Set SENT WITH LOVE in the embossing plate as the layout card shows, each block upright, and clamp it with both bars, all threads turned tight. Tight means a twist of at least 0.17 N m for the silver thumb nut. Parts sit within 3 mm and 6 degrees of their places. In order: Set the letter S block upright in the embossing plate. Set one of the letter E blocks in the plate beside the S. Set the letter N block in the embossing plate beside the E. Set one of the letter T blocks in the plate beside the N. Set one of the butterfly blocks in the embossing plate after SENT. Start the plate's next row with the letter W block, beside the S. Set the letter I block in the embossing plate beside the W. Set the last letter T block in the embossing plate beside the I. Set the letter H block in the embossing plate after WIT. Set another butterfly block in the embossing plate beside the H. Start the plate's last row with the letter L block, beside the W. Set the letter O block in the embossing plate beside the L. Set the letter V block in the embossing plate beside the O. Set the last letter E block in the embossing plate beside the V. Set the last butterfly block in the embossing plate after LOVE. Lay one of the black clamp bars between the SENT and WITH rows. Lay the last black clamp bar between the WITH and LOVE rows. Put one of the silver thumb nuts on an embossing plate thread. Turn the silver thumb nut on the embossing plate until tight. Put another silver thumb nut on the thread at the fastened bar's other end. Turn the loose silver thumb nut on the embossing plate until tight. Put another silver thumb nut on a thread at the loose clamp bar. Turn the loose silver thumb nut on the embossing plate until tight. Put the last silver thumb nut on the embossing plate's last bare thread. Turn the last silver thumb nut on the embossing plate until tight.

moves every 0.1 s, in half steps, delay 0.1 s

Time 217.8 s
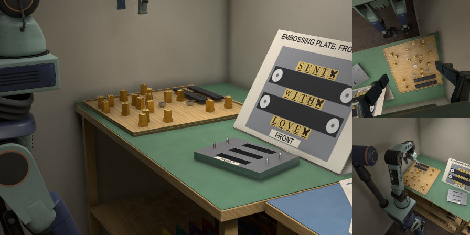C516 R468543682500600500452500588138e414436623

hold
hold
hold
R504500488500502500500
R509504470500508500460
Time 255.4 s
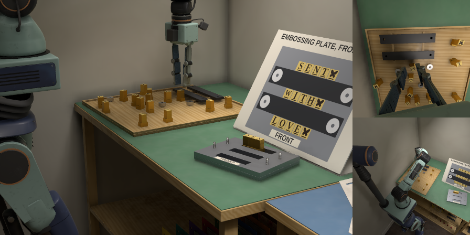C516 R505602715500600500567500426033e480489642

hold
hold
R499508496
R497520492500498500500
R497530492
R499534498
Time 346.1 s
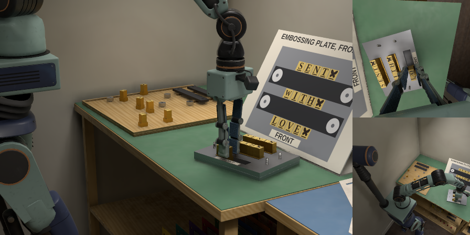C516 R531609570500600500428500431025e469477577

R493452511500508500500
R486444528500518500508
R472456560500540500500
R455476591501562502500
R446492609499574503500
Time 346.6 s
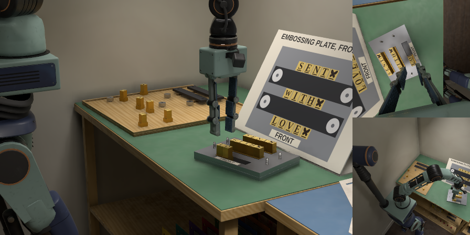C516 R526598579501600500414501448033e464467583

R444498616498580501500
R444500614500580500500
R442498615501580502500
R441498619501582502500
R443500617501580502500
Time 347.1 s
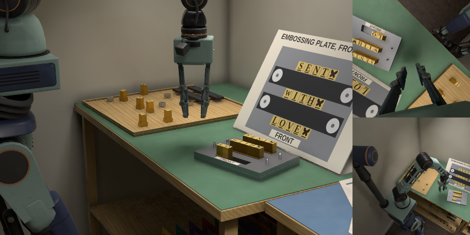C516 R510597611501600500402501520033e460456607

R444500614501580502500
R443500617500580500500
R442500621498582501500
R443500619501580502500
R444500616501580502500
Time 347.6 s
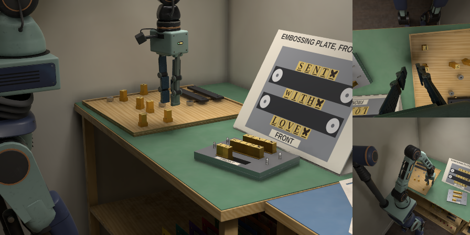C516 R495597643501600499443501582033e451452632

R444500616500580500500
R443500617500580500500e443506587
R441500619500580500500
R446502615500578500500
R448508608502574499500
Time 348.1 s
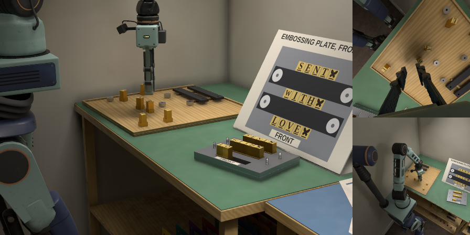C516 R479597675500600499514501599033e437453655

R458514588502560499500
R470520561500542500500
R485518530500522500500
R494510513
hold
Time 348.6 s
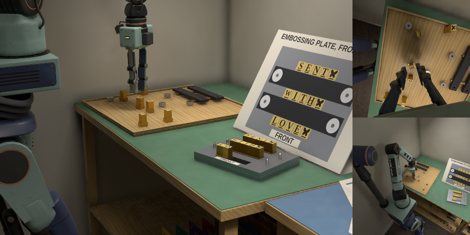C516 R470601692500600499553501585033e426458669

R502500499502500499500
hold
hold
R500500500
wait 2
R500510500
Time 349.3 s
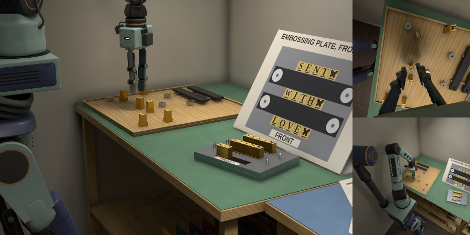C516 R470601692500600500553500585033e427458669

R500522500
R502532499
R499536498
R499530498
R500518500
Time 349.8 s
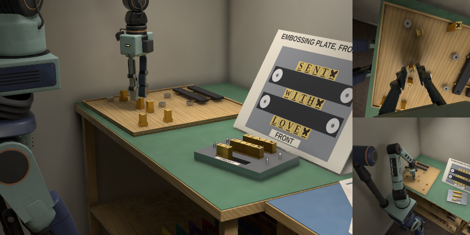C516 R470608692500600500553500585033e430462672

R501508502
hold
R499500498
R499500498500500500468
hold
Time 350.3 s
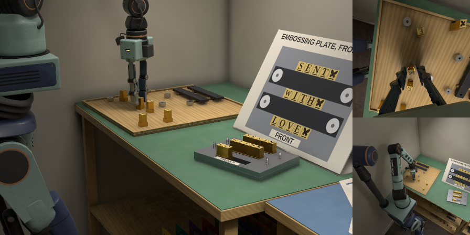C516 R470610692500600500553500585033e432464673

hold
hold
hold
hold
hold
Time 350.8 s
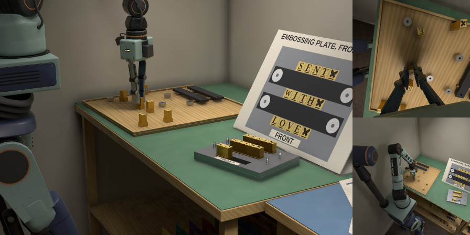C516 R470610692500600500553500585015e432464673

hold
R500486500
R500470500
R500444500500498500500
R504426492500494500500
R516434467500478500500
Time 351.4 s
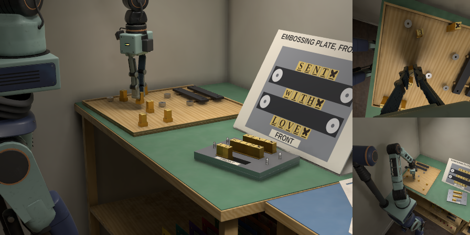C516 R470604692500600500552500585015e428460670

R530458439499460503500
R546482411499442503500
R554494393500430500500
R556500384500426500500
R557500383500424500500
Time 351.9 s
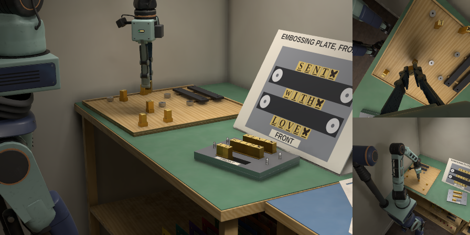C516 R480594674500600500513500599015e434451654

R558500385500424500500
R558498385500422500500
R558498385500422500500
R559500383500422500500
R559502383500422500500e539512428
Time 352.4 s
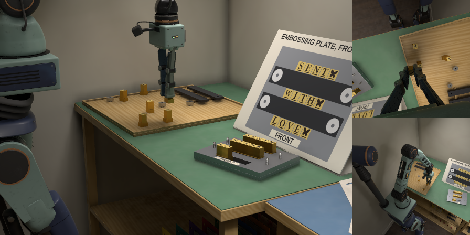C516 R496593642500600501445499583015e448450633

R559500383499422498500
R557500383499422498500
R557500383500422500500
R559500387500424500500
R560500385499424498500
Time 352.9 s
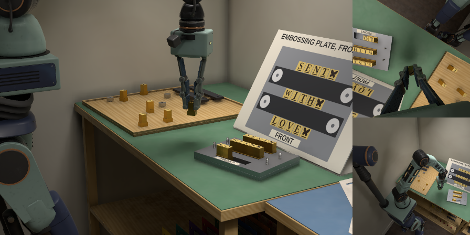C516 R512594610499600500403499525015e458455611

R558500385501424497500
R556500386501424497500
R559500387499424498500
R555506395499428498500
R541522421501446497500
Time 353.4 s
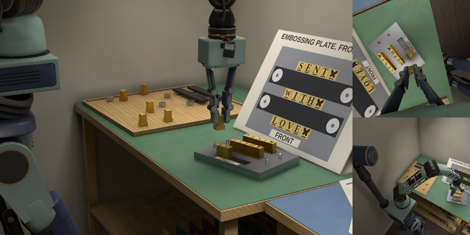C516 R528594579499600500410499455015e464465588

R526538447499464498500
R514544474499482498500
R506540494499494498500
R500528500
R499514503
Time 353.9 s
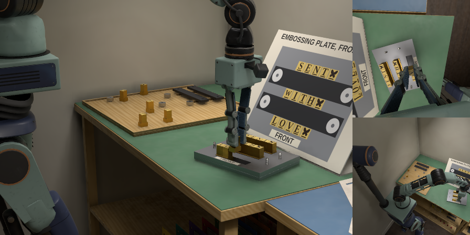C516 R535603566500600500428500431015e469476578

hold
hold
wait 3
R496504501
R495508504
R497510503
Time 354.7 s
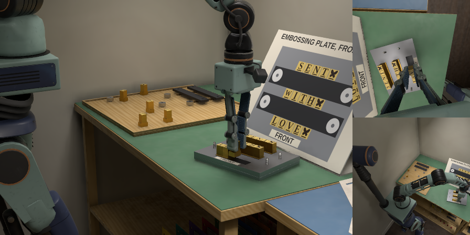C516 R535605566500600500427500431015e469477578

R499510503
R500512500
R500514500
R499512503
R499508503
